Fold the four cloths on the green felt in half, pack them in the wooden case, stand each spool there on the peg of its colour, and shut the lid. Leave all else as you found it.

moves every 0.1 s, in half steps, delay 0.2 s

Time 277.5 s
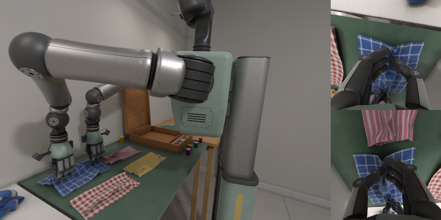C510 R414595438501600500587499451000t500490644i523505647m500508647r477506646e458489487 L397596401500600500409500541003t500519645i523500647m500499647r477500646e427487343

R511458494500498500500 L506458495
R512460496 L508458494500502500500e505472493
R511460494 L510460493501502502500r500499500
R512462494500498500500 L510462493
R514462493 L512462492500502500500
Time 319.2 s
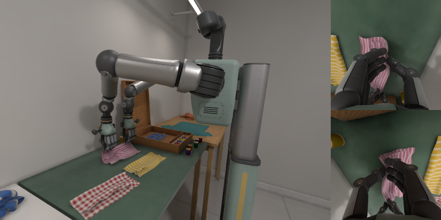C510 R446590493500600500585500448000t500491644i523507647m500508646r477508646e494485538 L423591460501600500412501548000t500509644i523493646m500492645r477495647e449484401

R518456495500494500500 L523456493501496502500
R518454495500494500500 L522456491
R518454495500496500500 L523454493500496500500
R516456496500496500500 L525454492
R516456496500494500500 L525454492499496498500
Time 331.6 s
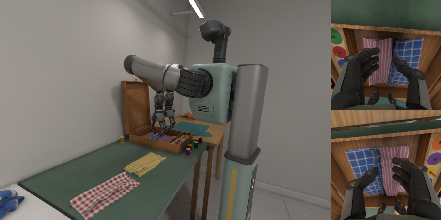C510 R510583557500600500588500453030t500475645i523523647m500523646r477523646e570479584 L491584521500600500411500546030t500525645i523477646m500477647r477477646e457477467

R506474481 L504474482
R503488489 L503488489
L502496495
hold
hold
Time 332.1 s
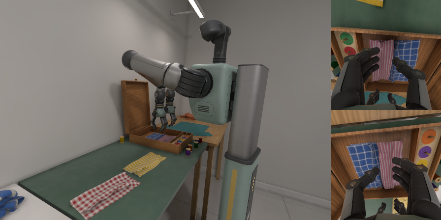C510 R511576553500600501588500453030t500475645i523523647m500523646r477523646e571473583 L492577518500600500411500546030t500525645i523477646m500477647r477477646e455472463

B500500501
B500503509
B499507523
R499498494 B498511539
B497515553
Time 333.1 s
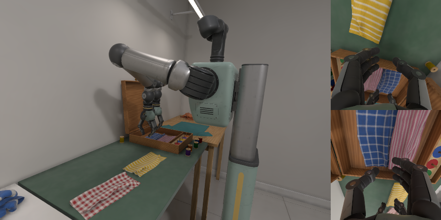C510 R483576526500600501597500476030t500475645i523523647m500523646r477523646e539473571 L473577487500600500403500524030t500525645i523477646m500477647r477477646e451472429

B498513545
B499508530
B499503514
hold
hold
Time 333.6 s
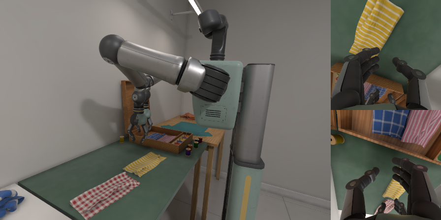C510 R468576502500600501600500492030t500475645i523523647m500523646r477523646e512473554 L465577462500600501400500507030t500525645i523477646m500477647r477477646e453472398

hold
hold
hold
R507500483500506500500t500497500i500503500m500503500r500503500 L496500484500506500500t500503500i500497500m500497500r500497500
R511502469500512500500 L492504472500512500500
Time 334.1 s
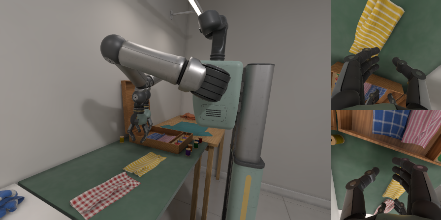C510 R468576503500600500600500492030t500475645i523523647m500523646r477523646e512473554 L465577463500600500400500507030t500525645i523477646m500477647r477477646e453472398

R515508456500516500500 L487510462500516500500
R520512447500520500500 L482514453500520500500
R523516448500522500500 L482518453500524500500i500499500
R523520452500524500500 L486520455500524500500
R523524457499522498500 L490522463500522500500
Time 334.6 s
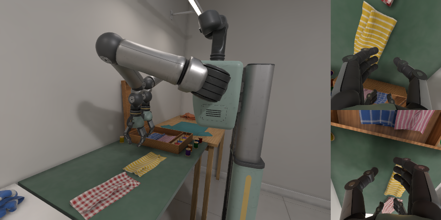C510 R472578493500600500598500478036t500472645i523526647m500526646r477526646e507475550 L461580454500600500402500522036t500527645i523475646m500474647r477474647e452472391

R524526459499522498500 L491526466500522500500
R522530464499522498500 L493532470500522500500
R524536467499520498500 L496536471499520498500e496514488
R518536475499516498500 L497534477499516498500
R517532480499514498500e486522487 L498530483500514500500
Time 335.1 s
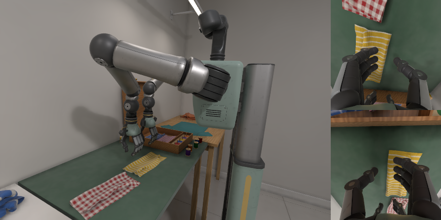C510 R478586482501600500591499458036t500472645i523526647m500526646r477526646e501482544 L459588444501600500409501542036t500527645i523474646m500474647r477474647e451476383

R513526486498512501500 L502522490500510500500
R511518490498508501500 L503516492500508500500
R509510495 L503508496
hold
hold
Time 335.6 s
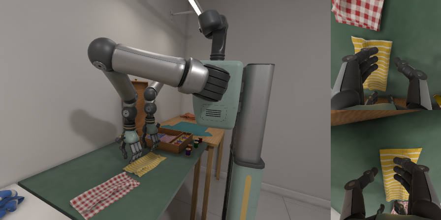C510 R481594478502600499586498449036t500472645i523526647m500526646r477526646e497488541 L458595440502600499414502552036t500527645i523474646m500474647r477474647e450479382

hold
hold
hold
R501498502 L502498504
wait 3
R502502499t500502500i500498500m500499500r500499500 L504502498t500498500i500501500m500502500r500502500
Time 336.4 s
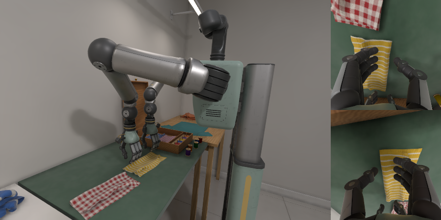C510 R481594478502600499586498449036t500472645i523526647m500526646r477526646e498488541 L458595441501600499414502552036t500527645i523474646m500474647r477474647e450479382

R499508498t500503499i500499500r500499500 L504508498t500497499r500501500
R498512496t500507498i500497499m500497499r500497499 L504512498499502498500t500493498i500503499m500504499r500503499
R498516496t500501500i500499500m500501500r500501500 L504514498t500499500i500501500m500501500r500501500
R499516498m500499500r500499500 L502516499i500501500
R501516497499500498500r500500501 L502516499
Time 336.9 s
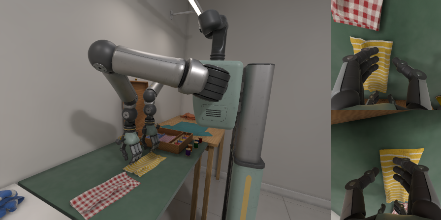C510 R480596477502600499586498449030t500476644i523524646m500524646r477524646e497489540 L458597441502600499415502552029t500524644i523476646m500477646r477476646e450480383

R501516497 L504514498
R502516499 L504516498
R504514498 L503514501
R502512499 L501512502
R501508502 L500508500
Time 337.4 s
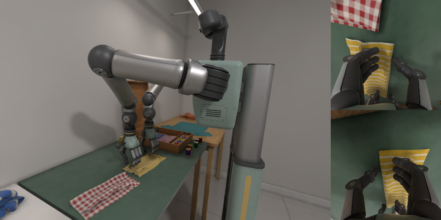C510 R480601477503600498586497449031t500475645i523524647m500524646r477525647e496493540 L459602441502600499415503552031t500525645i523476646m500476647r477476646e449484384

R503506501 L502506499
hold
R502500499
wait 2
R504500498t500502500i500498500m500499500r500498500 L504500498t500498500i500501500m500502500r500501500
R507500496t500505500i500495500m500496500r500495500 L505500497t500495500i500504500m500505500r500505500
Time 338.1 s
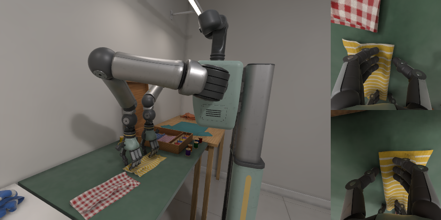C510 R480603477503600498586497449031t500475645i523524647m500524646r477524647e496495539 L458604441502600499415503552031t500525645i523476646m500476647r477476646e449486384

R509500495r500495500 L507498496m500505500
R507500496t500505500i500495500m500496500r500495500 L507498496t500495500i500504500m500505500r500505500e499512494
R507500496t500505500i500495500m500496500r500495500 L505498497t500495500i500504500m500505500r500505500e498516492
R507500496t500505500i500495500m500496500r500495500 L507500496t500495500i500504500m500505500r500505500e498514492
R507500496t500505500i500495500m500496500r500495500 L507498496t500495500i500504500m500505500r500505500e499512494
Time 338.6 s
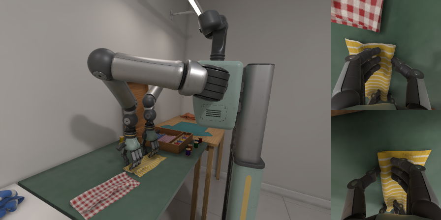C510 R481603476503600499586497449023t500479645i523518647m500520646r477519647e496495539 L460604440502600499415502552021t500520645i523480646m500482647r477481646e449486383

R508500498t500505500i500495500m500496500r500495500 L507500496t500495500i500504500m500505500r500505500
R508500498t500505500i500495500m500496500r500495500 L505500497t500495500i500504500m500505500r500505500
Rt500505500m500496500r500496500 L505498497t500496500i500504500r500504500
R505500497m500496500 L507498496i500504500
R507500496t500505498i500497499m500498500r500497499 L507500496t500499500i500501500r500501500
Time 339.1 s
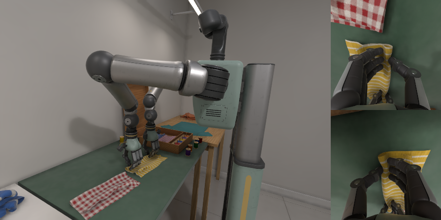C510 R482603476503600499586497449011t500485645i523511647m500514646r477512647e496495539 L461604439502600499415502552007t500514645i523486646m500489647r477488647e448489382

Rt500516492i500491496m500492497r500491496 Lt500489495i500504498m500506498r500506498
Rt500523488i500487495m500489496r500487495 Lt500480490i500509496m500511495r500510495
Rt500516492i500492497m500492497r500491497 L502498499r500510496
Rt500510495i500497499m500493497r500497499 Lt500488494i500504499m500508497r500504498
Rt500506497i500501501m500493498r500500501 Lt500492496i500499501m500508497r500501500
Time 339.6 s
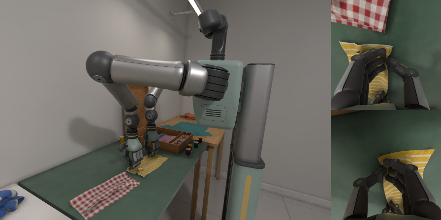C510 R483603475503600498586497449000t500495642i523501643m500511646r477502644e495495538 L462604439502600499415503552000t500507643i523493644m500491646r477496644e448489381

Rt500503499i500502502m500495499r500501501 Lt500495498i500497502m500507498r500499501
Rt500501500i500503502m500496499r500502501 Lt500497499i500497502m500506499r500498502
Rt500500501r500502501 Lt500498499i500497501m500505499r500498501
Rt500499501i500503501m500497500r500502501 Lt500499500i500497501r500498501
Rt500499501m500498500r500502501 Lt500499500m500504499
Rt500499501 Lt500500501r500498501
Lt500501500i500499501m500503499
Rt500499501i500501501
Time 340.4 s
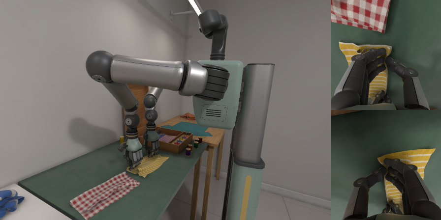C510 R483603475503600498586497449000t500493644i523505645m500511647r477505646e495495538 L462604439502600499415503552000t500507644i523491645m500490647r477494645e448489381

hold
hold
Lt500498499m500505497
Lm500506496
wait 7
Rt500502498m500492496
hold
Rt500502499m500493497
hold
hold
hold
hold
hold
hold
R503488496 L504490500
R503476494501500502500 L507478501
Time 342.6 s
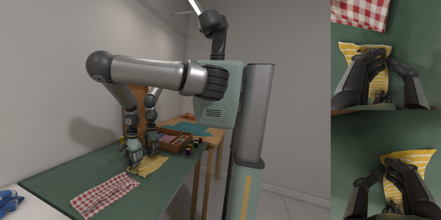C510 R483603475503600499586497449000t500491644i523506646m500509646r477505646e495495538 L462604439502600499415503552000t500508644i523490646m500491646r477493646e448489381

R506464495 L509466500501498502500
R507456496501498502500e502466499 L512458496501496502500
R507454496 L511454494501496502500
R508454498501498502500 L512454496501496502500
R506454499501496502500 L510454497
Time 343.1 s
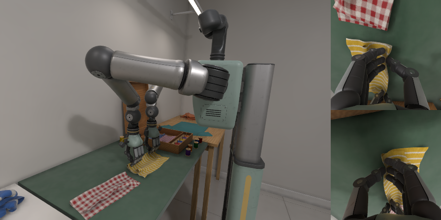C510 R484596474502600499586498449000t500491644i523506646m500509646r477505646e496490538 L463597439501600499414502551000t500508644i523490646m500491646r477493646e449484379

R503454501501496502500 L506454499501496502500
R504456503501494502500 L504454503501496502500
R500454504500494500500 L504454503500494500500
R498454505500494500500 L503454505500494500500e511468499
R497456508500494500500 L503456505498494501500
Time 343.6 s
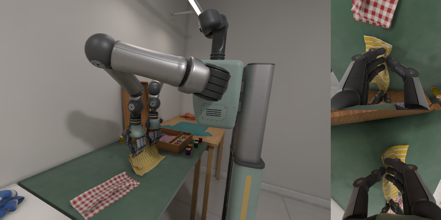C510 R485584474500600500588500452000t500491644i523506646m500509646r477505646e498482539 L465585438500600501412500548000t500508644i523490646m500491646r477493646e451477376

R496456509500494500500e515466508 L503456505498494501500
R492454511500494500500e517462507 L502456508500494500500
R491456514500494500500e521456505 L500456509500494500500
R489458514500494500500e522452502 L500458509500494500500
R488456515500494500500e522458504 L499456512500494500500
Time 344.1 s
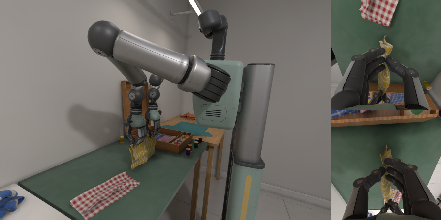C510 R483572477500600500590500457000t500491644i523506646m500509646r477506646e502472542 L465573440500600500410500543000t500508644i523490646m500491646r477493646e453469375

R489458517500494500500e521474510 L497458513499494498500
R489462517500494500500e518480509 L497462513499494498500
R488468515500494500500 L497468511500496500500
R489476513 L497476508
R495484507 L498484505500498500500
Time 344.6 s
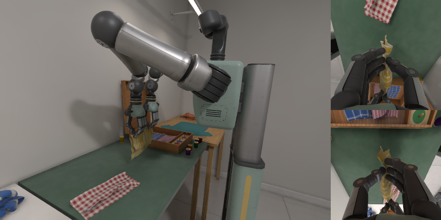C510 R480561481500600500593500463000t500491644i523506646m500509646r477506646e508462544 L464562443500600500407500537000t500508644i523490646m500491646r477493646e456462375

R497490504
L503496501
hold
hold
R504500498500498500500
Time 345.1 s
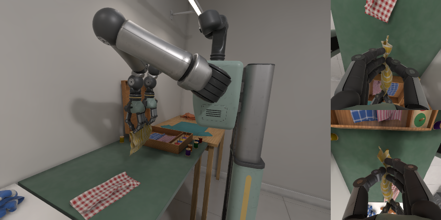C510 R478557483500600500593500464000t500491644i523506646m500509646r477506646e510460545 L463558445500600500407500536000t500508644i523490646m500491646r477493646e456460376

hold
hold
R502498499
hold
hold
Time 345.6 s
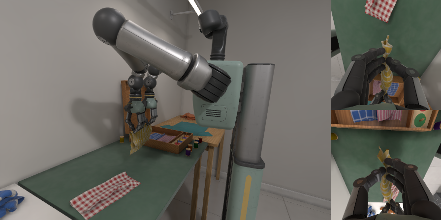C510 R478557483500600500594500465000t500491644i523506646m500509646r477506646e510461545 L463558445500600500407500536000t500508644i523490646m500491646r477493646e456460376

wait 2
R476488510 L478488509
R463480515 L464480514
R517500493 L515500494
R571522472 L569522473
R519502493e499498498 L518502491e501500497
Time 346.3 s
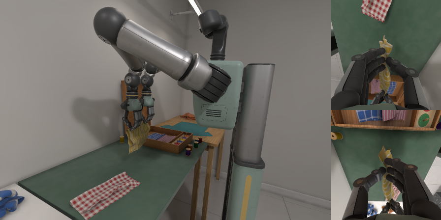C510 R473555485500600500594500465000t500491644i523506646m500509646r477506646e510460545 L459556446500600500407500536000t500508644i523490646m500491646r477493646e457460377

R448476520 L449476520
R487494505 L488494506
R553520481 L549520481
R515504494 L514504493
R448476520 L449476520
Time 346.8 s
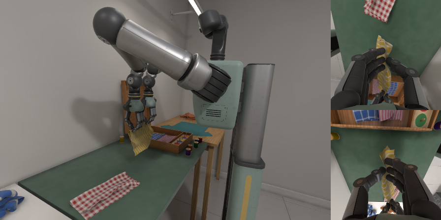C510 R478557483500600500594499465000t500491644i523506646m500509646r477506646e510460545 L464558445501600500407501536000t500508644i523490646m500491646r477493646e457460376

R464488514 L464488514e503492510
R518514495e498500496 L517512493
R532514488e498500496 L532512488
Re497502499
hold
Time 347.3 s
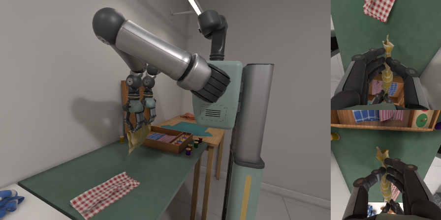C510 R477557484500600500594500465000t500491644i523506646m500509646r477506646e510460545 L462558445501600500407501536000t500508644i523490646m500491646r477493646e457460376

hold
hold
L502500499
hold
hold
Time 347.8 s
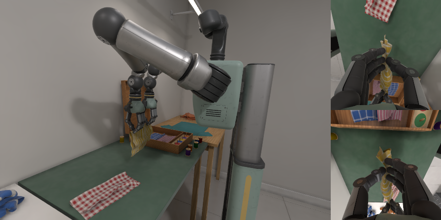C510 R478557483500600500594500465000t500491644i523506646m500509646r477506646e510461545 L463558445500600500407500536000t500508644i523490646m500491646r477493646e457460376

hold
hold
hold
hold
hold
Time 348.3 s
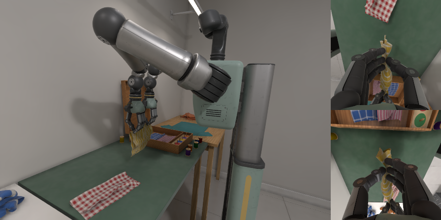C510 R478557483500600500594500465000t500491644i523506646m500509646r477506646e510461545 L463558445500600500407500536000t500508644i523490646m500491646r477493646e456460376

hold
hold
hold
hold
hold
